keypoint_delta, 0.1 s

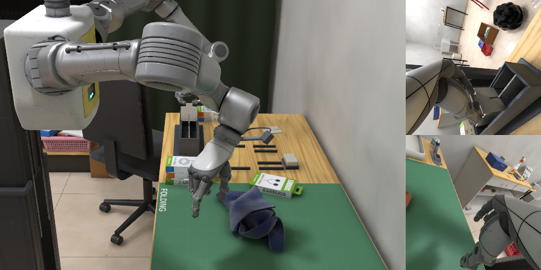R 31 622 941, -1 100 0, -70 -1 -72, 53, tips 11 4 134, 16 99 135, 7 47 80, -11 44 71. L -35 684 1716, 4 79 -61, 100 -1 5, 7, tips 17 -35 122, 18 -69 123, 7 -48 73, -11 -45 65. Base. Camera 1636, 1 43 90, 100 -2 0

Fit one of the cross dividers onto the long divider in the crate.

R500500500t500500500i500499500m500500500r500500500 L500500500494500500508500501t501497499i501503499m500500500r500500500 B500500500
